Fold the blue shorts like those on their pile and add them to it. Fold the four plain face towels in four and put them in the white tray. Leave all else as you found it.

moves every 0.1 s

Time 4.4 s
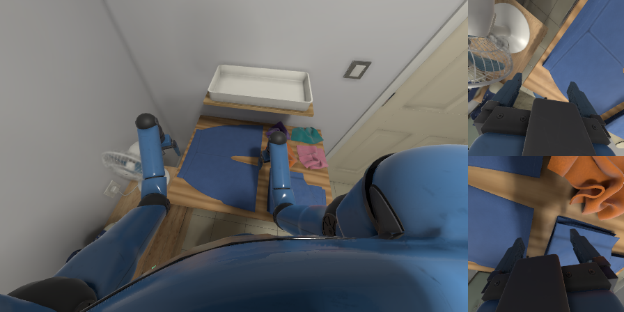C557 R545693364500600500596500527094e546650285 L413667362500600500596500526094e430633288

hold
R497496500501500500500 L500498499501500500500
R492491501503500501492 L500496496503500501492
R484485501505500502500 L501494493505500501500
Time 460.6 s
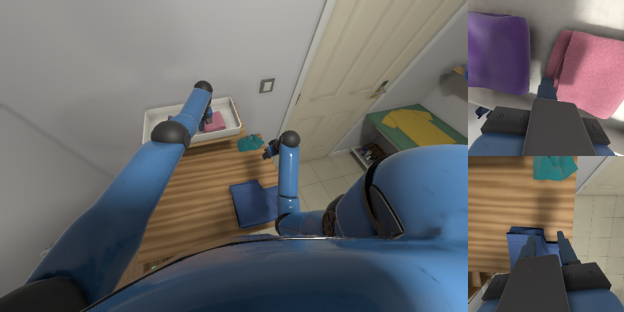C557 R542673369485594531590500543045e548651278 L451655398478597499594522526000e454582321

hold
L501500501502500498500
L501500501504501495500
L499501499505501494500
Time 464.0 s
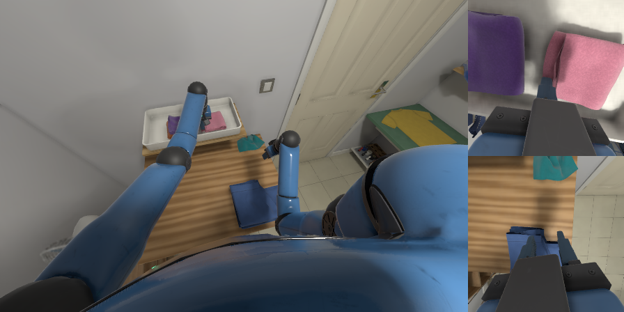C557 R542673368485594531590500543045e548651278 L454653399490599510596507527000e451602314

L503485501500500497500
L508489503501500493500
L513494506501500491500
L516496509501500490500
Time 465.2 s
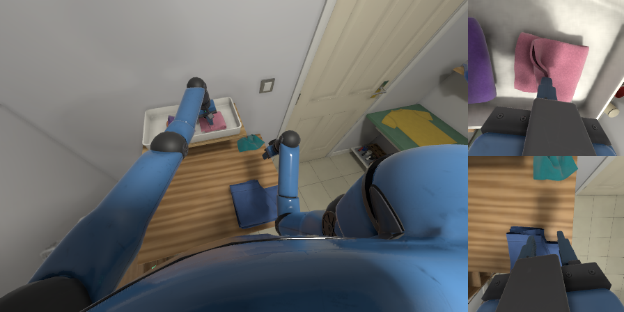C557 R542673369485594531590500543045e548651278 L465652406512598513595485527000e451591319

hold
hold
hold
hold
L500501500
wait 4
L500501500
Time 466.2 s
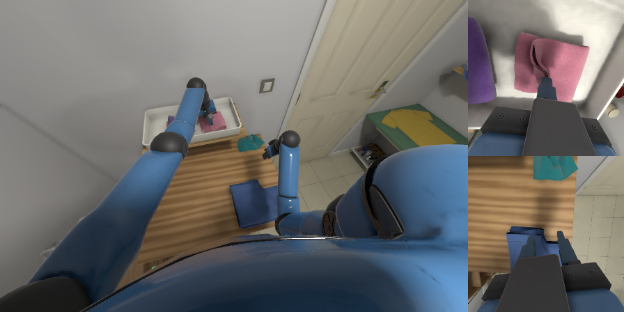C557 R542673369485594531590500543045e547651278 L465652406512598513595485527000e451591319

L499501499
L498501499
L497501499
L496501499
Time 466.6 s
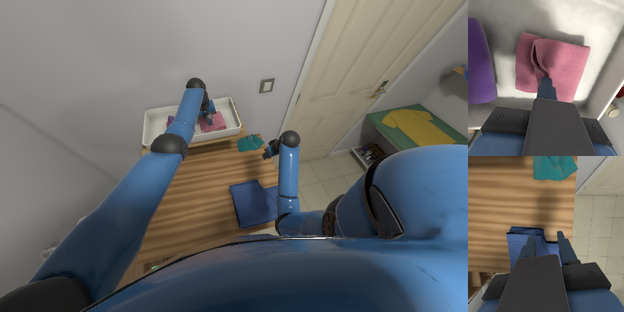C557 R542673369485594531590500543045e547651278 L465652406512598513595484526000e450592319

L495501499
L495501499
L496501499
L496500499
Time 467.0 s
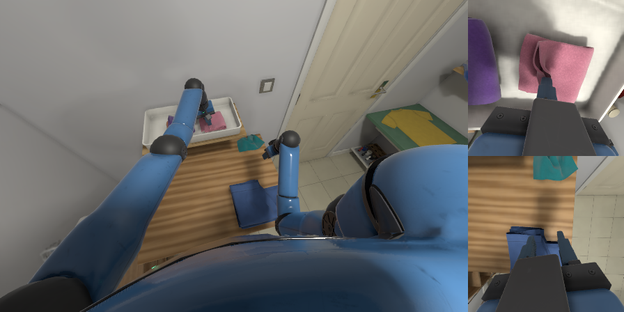C557 R542673369485594531590500543045e547651278 L463653406513598513595484527000e450593318

L496501499
L497501499
L498501499
hold
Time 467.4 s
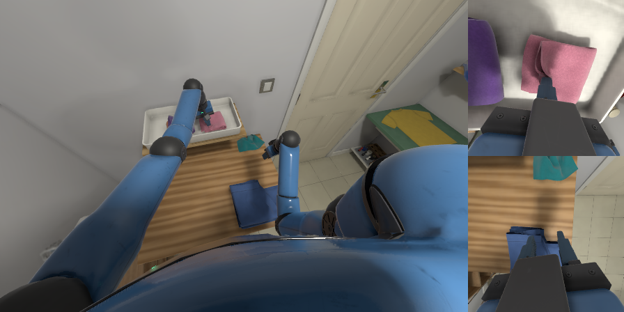C557 R542673369485594531590500543045e547651278 L462653405512598513595484527000e449594318

hold
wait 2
L499499499
L498497499
L497497499
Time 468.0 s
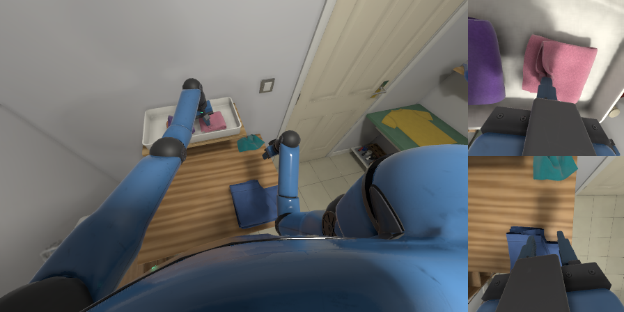C557 R542673369485594531590500543045e547651278 L461652405512598513595485527000e449595318

L497496499
L496495499
L494495499
L493495498
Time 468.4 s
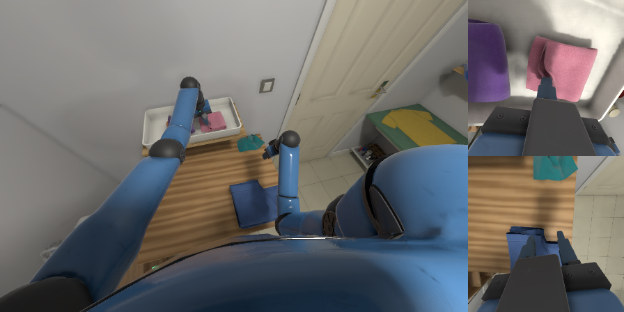C557 R542673369485594531590500543045e547651278 L459650404512598513595485527000e448596317

L492496497
L491496497
L491495497
L491494498500500499510
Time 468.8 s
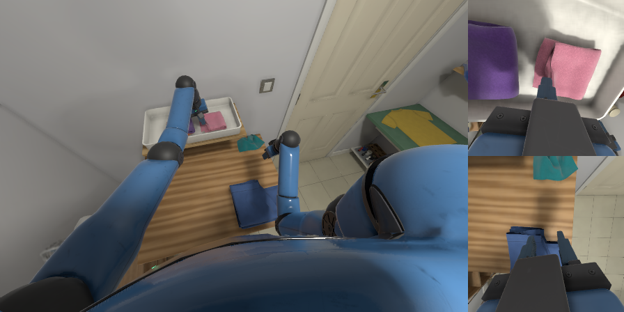C557 R542673369485594531590500543045e548651278 L455648403513598513595484527000e446599316

L492493498500500497507
L492493498501500495508
L491492498502500494500
L492491497502500494500
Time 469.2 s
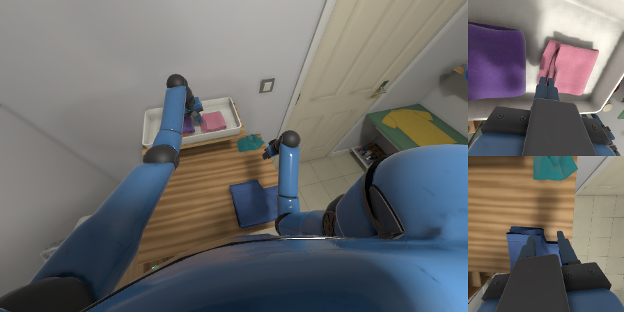C557 R542673368485594531590500543045e547651278 L452645402520597515594477526004e442601315

L491489497502500494506
L491489496502500494510
L491488497502500494500
L491487497501500494503
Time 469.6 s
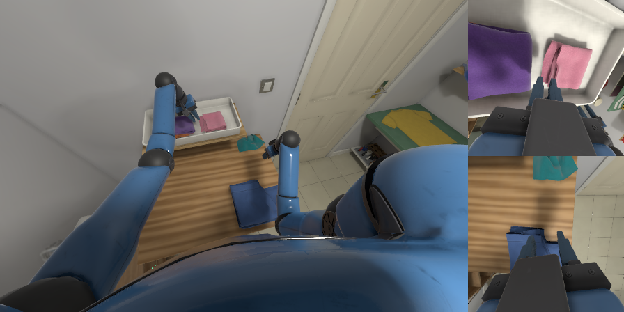C557 R542673369485594531590500543045e547651278 L448640401529594518591468525017e437604313

L490487496501500494500
L490487496502500495500
L492488497501500496500
L493490498501500496503
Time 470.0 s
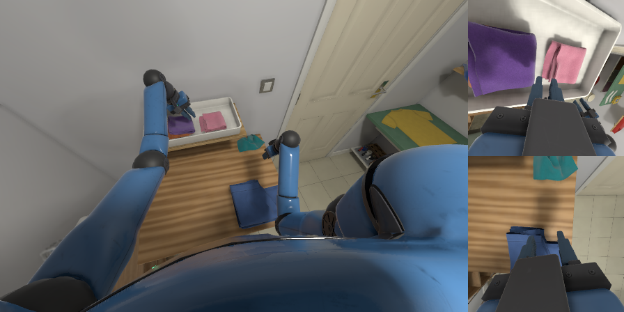C557 R542673369485594531590500543045e548651278 L444635400535591520588461525020e433605313

L495492498501500497500
L497495498500500498500
L498496499
L499498500
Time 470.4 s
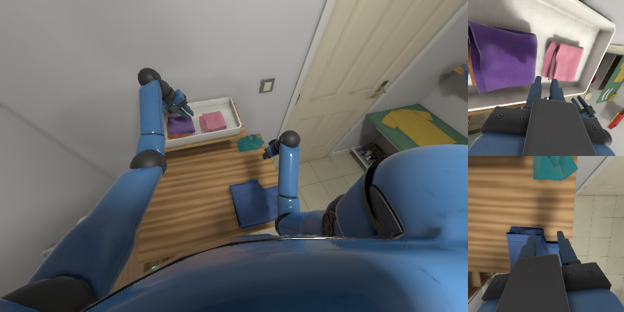C557 R542673369485594531590500543045e547651278 L442633399538590520587458524020e431605312

hold
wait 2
L499500499 B500499500
L498500497 B501497500
L496500496 B502495500
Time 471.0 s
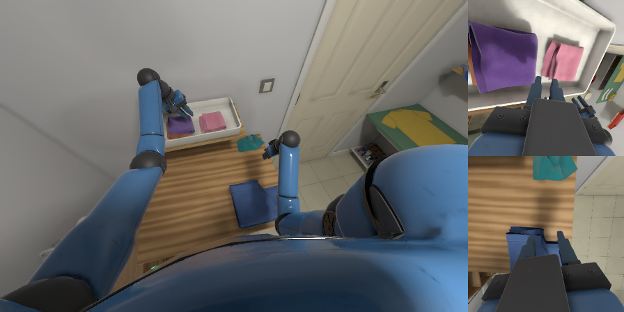C557 R542673369485594531590500543045e548651278 L442633399538590521587458524020e431606312

L495500496 B503494500
L495500495 B504492500
L493500493 B505490500
L491500492 B506489501
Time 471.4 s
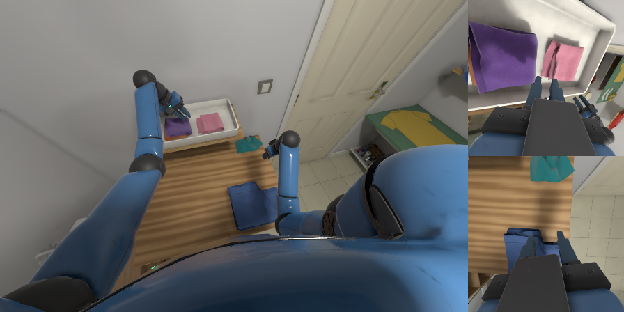C557 R542673369485594531590500543045e547651277 L439633396538590520587458525020e429608310

L490500492 B506488501
L489500491 B506487500
L490500490 B506486500
L490499490 B507486500
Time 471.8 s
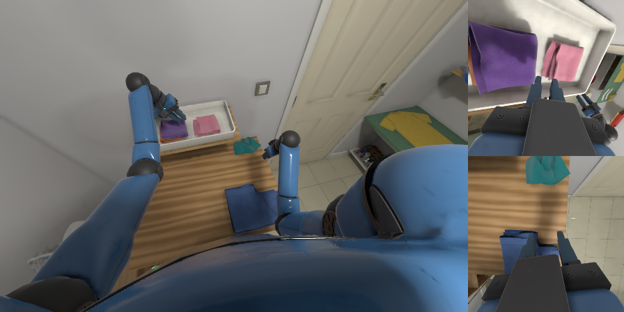C557 R542673369485594531590500543045e547651277 L434633392538590520587458524020e427611308

L489499490 B507486500
L489500490 B506486500
L489501491 B506487500
L489500491 B506488500
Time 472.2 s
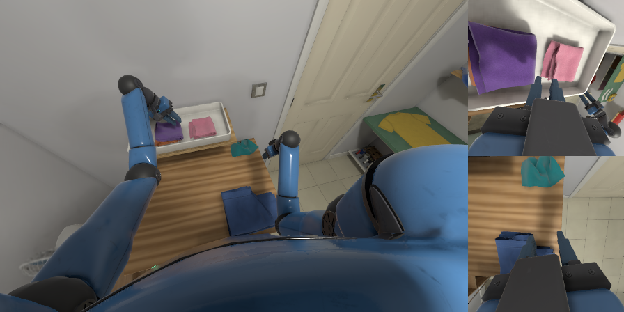C557 R542673368485594531590500543045e547651277 L429633387537590521587458525020e424614305

L490499491 B506489501
L492500492 B505490501
L493500494 B504491500
L494500495 B503493500
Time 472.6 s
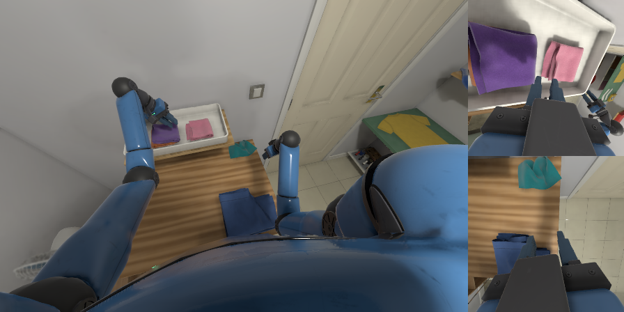C557 R542673368485594531590500543045e547651277 L426633384538590520587458525020e423615303

L496499496 B502495500
L498499497 B501496500
L498499498
hold
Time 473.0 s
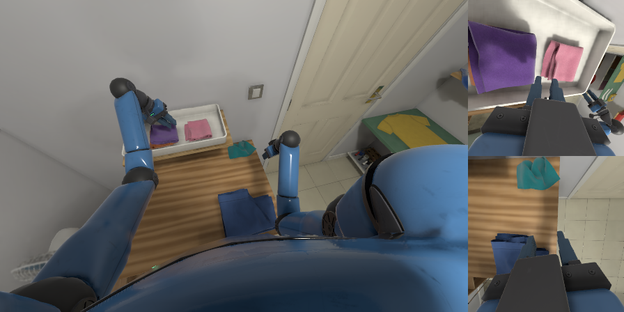C557 R542673368485594531590500543045e547651278 L425633384538590520587458525020e422616303

hold
hold
hold
hold
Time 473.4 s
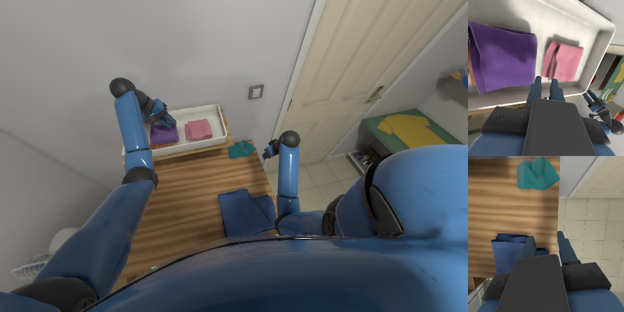C557 R542673369485594531590500543045e548651278 L425633384538590520587458525020e423616303

L503500501500500501500
L506500502501500502504
L510501503502500503500
L512502504502500504508
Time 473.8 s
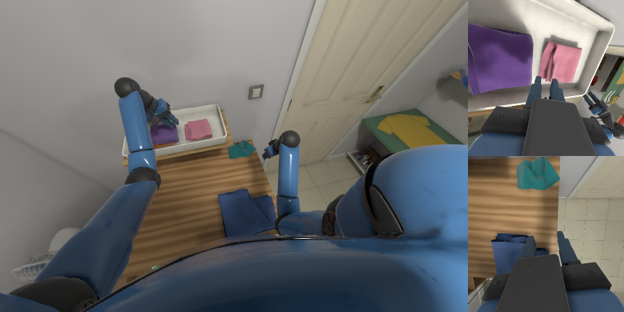C557 R542673369485594531590500543045e548651278 L428633385534591522589461524020e424616304

L514503505502500505500
L516504506503499506511
L515505506503499506500
L514506506503500506515
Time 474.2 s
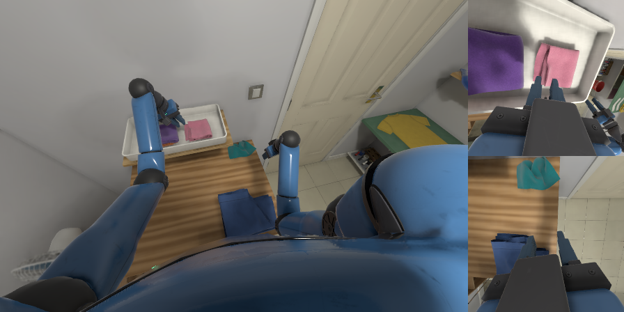C557 R542673368485594531590500543045e547651278 L434635388526593526592468523023e430618303

L512506506504500506500
L509507505503500506507
L506508504502500505500
L504508503501500505500
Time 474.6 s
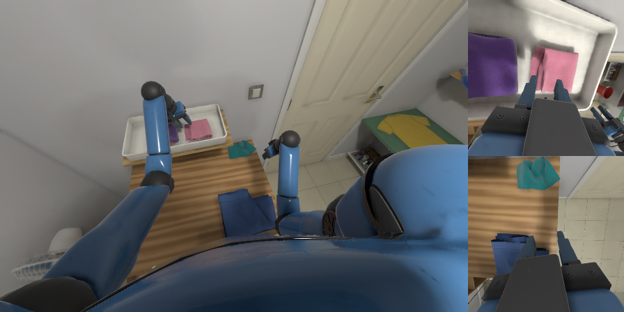C557 R542673369485594531590500543045e547651278 L438639390518594529594475522038e435620303

L503509502498500503500
L503511501495500501500
L502513501494500501500
L502514501493500501500
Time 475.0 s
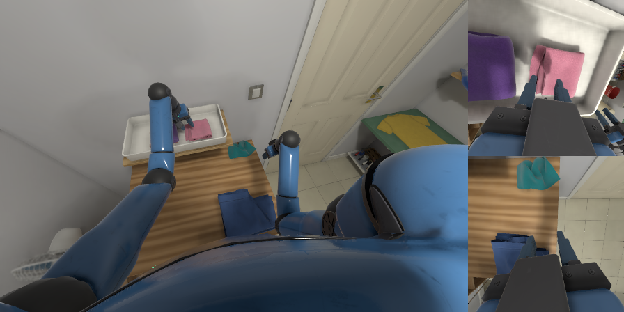C557 R542673369485594531590500543045e547651278 L439644391516596522595479524038e436619304

L502515500493500500500
L501515500494500500500
L500515500494500500500
L500513500495500500500
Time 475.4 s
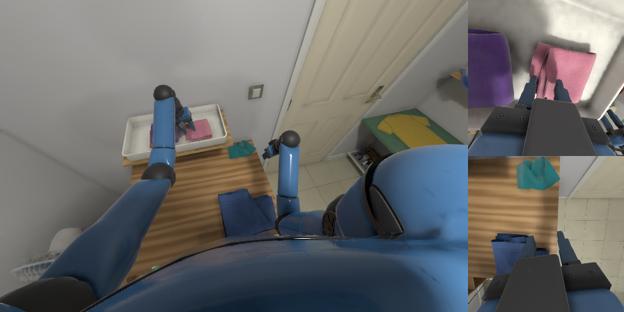C557 R542673369485594531590500543045e547651278 L439651391516598512595481525038e436615307

L500509501497500501500
L500506500498500501500
L500503499499500500500
L500501500500500500495
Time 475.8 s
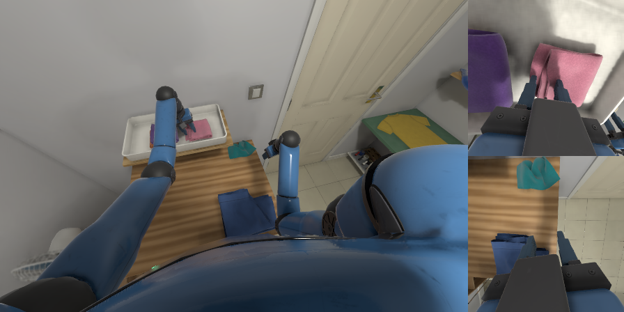C557 R542673368485594531590500543045e547651278 L439653391515598510595483526038e437614308

L501500500500500500500
L502499500500500500492
L502500500
L502500501500500500493
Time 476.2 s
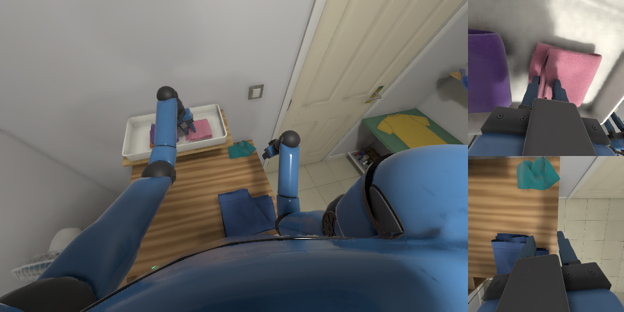C557 R542673369485594531590500543045e548651278 L440654391515598510595483526024e437613308

L502500501
L502500500500500500495
L502500500
L502500500500500500495
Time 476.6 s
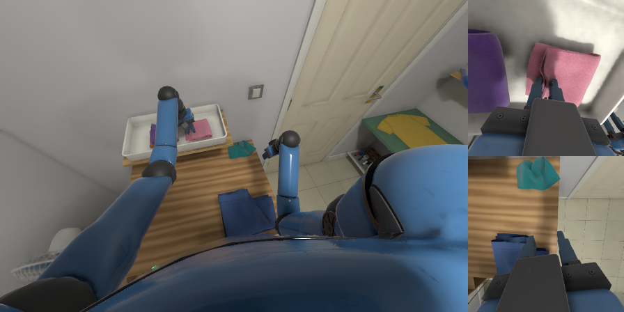C557 R542673369485594531590500543045e548651278 L441654391515598510595483526013e437613308

L502500500
L502501500500500500496
L502501500
L502500500500500500497
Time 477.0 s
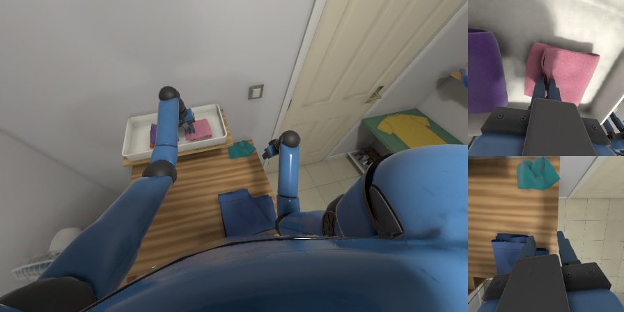C557 R542673369485594531590500543045e548651278 L442654392515598510595483526006e438613308

L502500500
L501500500500500500497
L501500500
hold
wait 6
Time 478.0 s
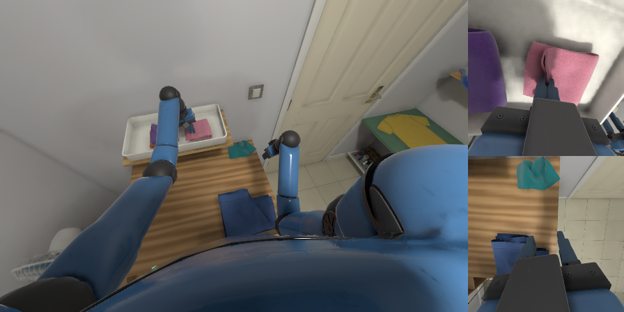C557 R542673369485594531590500543045e548651278 L442654392515598510595483526005e438613308

L501497500500500499500
L501494501
L501490501501500499500
L502488500501500498500
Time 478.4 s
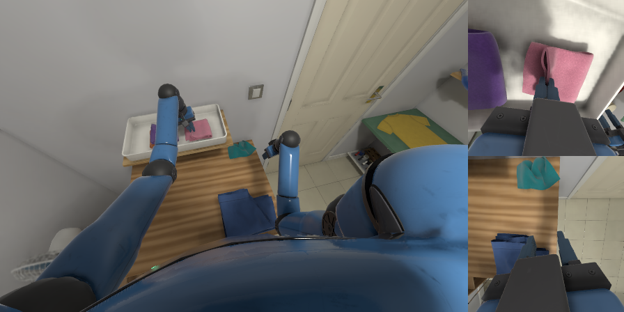C557 R542673368485594531590500543045e547651278 L443651392517598510595481526005e438612309

L502485500501500497500
L503482501502500497500
L504482502503500498500
L505482502503499499500
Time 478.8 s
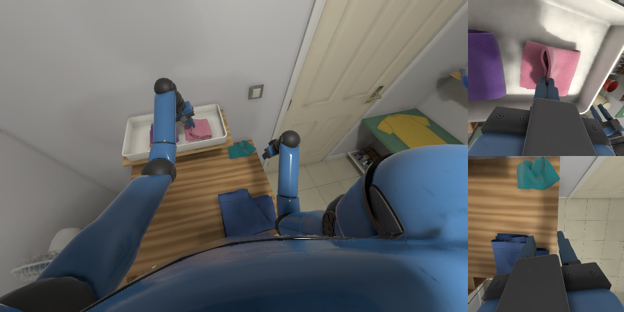C557 R542673369485594531590500543045e548651278 L444643393520597514594477525005e438612309

L506483502503499502500
L508484502504500505500
L510485502505500506500
L511486503506499506500
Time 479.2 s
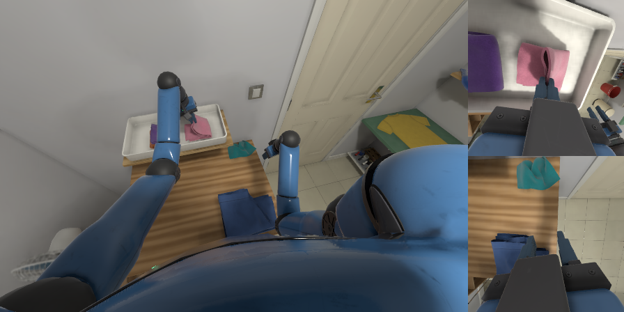C557 R542673368485594531590500543045e547651278 L448636394513597520595482525005e441612309

L513487503506499506500
L513488503505499506500
L514489503505500507500
L514489504505500507500
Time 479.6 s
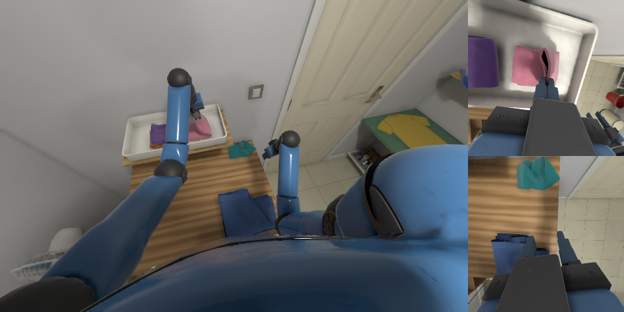C557 R542673369485594531590500543045e548651278 L454631395503596528596490524005e447612309

L514491504503499506500
L513492504500499505500
L512493503497500505500
L513492503494500505500
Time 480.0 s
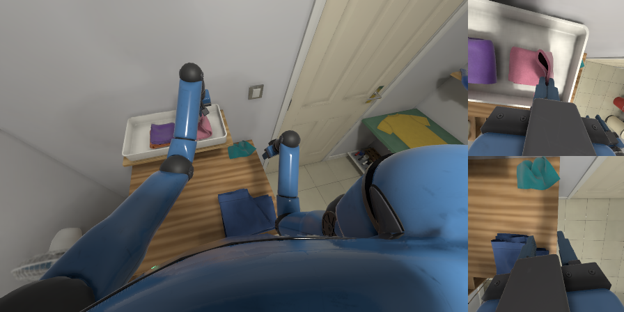C557 R542673369485594531590500543045e547651278 L459628397495596527597498525005e452609311

L513493504493499505500
L514494504493499505500
L514495504494499505500
L514495504494500505500
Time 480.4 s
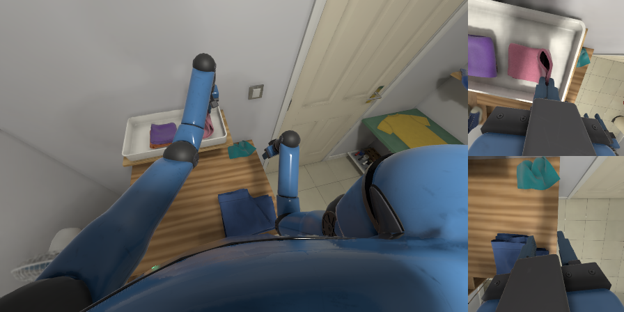C557 R542673368485594531590500543045e547651277 L465626399488598517596507527005e458597316

L514496504494500505500
L515497503495500506500
L515499503498500506500
L514500503500500506500
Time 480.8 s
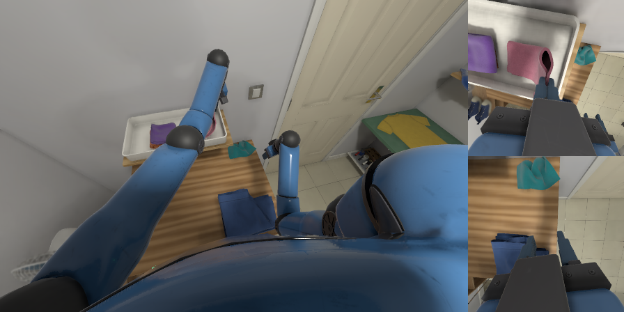C557 R542673368485594531590500543045e547651278 L472625401479597510595518526005e464584319

L511501503500500505500
L510501502500500505500
L507501501501500504500
L505501501
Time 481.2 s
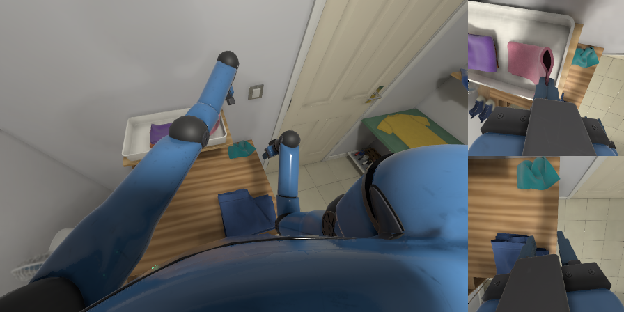C557 R542673369485594531590500543045e547651278 L475626402473596511594524526005e468576319

L503500500500501501500
hold
hold
hold
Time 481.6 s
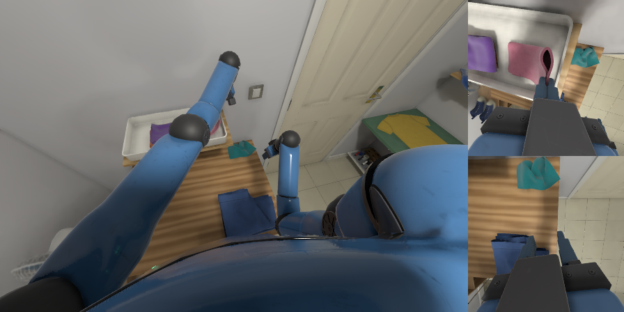C557 R542673369485594531590500543045e547651278 L476626402473596511594524525005e469574319

hold
hold
L498501499500499499500
L496502499
L494504499500500498500
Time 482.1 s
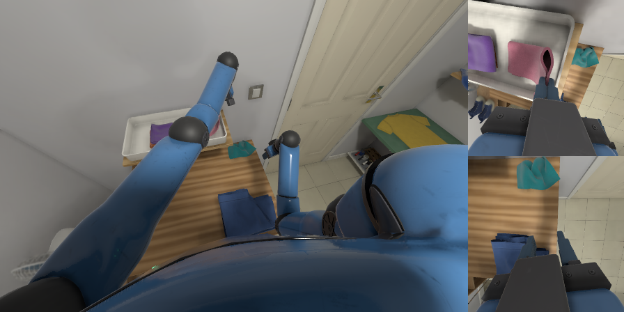C557 R542673369485594531590500543045e547651278 L475627402474596511594523526005e468577319

L493504498500500496500
L491506497500500495500
L489505497500500495500
L488505497500500493500
